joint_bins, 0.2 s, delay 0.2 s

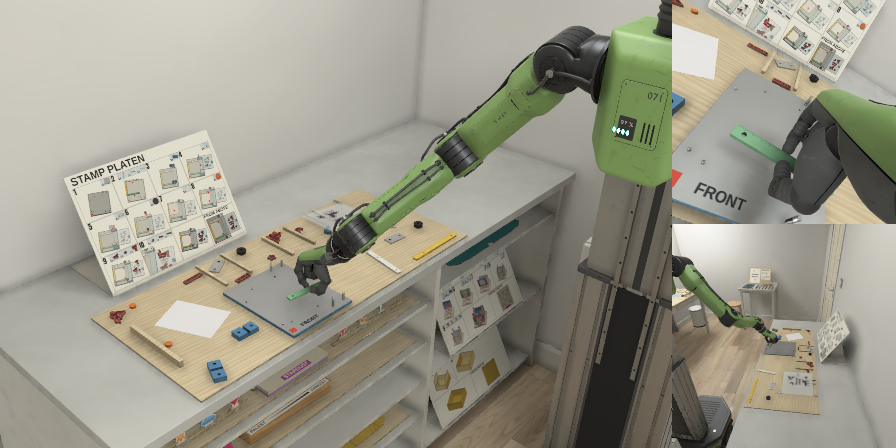R joints -10 41 69 -59 103, 313 -590 55, 10 -5 -99, -7 -100 5, 3, tips 18 33 106, 18 58 108, 6 45 63, -10 43 56. Torso joints 900. Base. Camera 1371 462 1067, -64 -59 -49, -68 73 2

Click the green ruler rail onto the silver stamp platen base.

127 128 128 128 128 0 128 128 128 128 128 128 128 128 128 128 128 128 128 128 128 128
